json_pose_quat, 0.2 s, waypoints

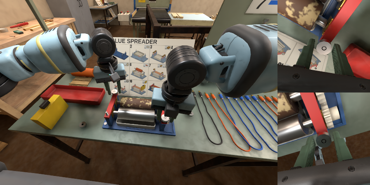R 402 -68 106, 1 -1 -100, -11 -99 0, 35. L 516 150 107, -1 1 -100, -32 95 1, 35. Base. Head 6 46. Camera 206 8 428, 69 7 -72, 10 -100 0
{"right": {"position": [0.402, -0.068, 0.106], "rotation": [0.003, 0.999, -0.054, 0.007], "gripper": 0.035}, "left": {"position": [0.516, 0.150, 0.107], "rotation": [0.002, 0.161, -0.987, -0.003], "gripper": 0.035}, "base": [0.000, 0.000, 0.000], "head": [0.100, 0.800]}

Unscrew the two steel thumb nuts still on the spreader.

{"right": {"position": [0.402, -0.069, 0.106], "rotation": [0.002, 0.956, -0.294, 0.006]}, "left": {"rotation": [0.000, -0.083, -0.997, -0.004]}}
